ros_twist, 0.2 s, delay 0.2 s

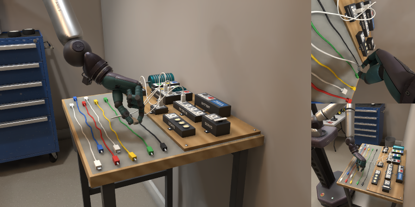R 491 -148 882, 0 -62 -78, 100 0 0, 2, tips 15 36 124, 15 61 125, 6 45 62, -10 43 56, -22 42 51. Base. Camera 265 -842 1190, 36 87 -34, 92 -39 -2

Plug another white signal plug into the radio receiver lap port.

twist: {linear: {x: 0.091, y: 0.080, z: 0.076}, angular: {x: 0.72, y: -0.01, z: -0.01}}
gripper: {position: 0.000}
thumb: {thumb_x: 0.004, thumb_y: 0.020, thumb_z: -0.006}
index: {index_x: 0.003, index_y: -0.017, index_z: -0.004}
middle: {middle_x: 0.000, middle_y: 0.000, middle_z: 0.000}
ring: {ring_x: 0.000, ring_y: 0.000, ring_z: 0.000}
little: {little_x: 0.000, little_y: 0.000, little_z: 0.000}
cmd_vel: {linear: {x: 0.000, y: 0.000}, angular: {z: 0.00}}
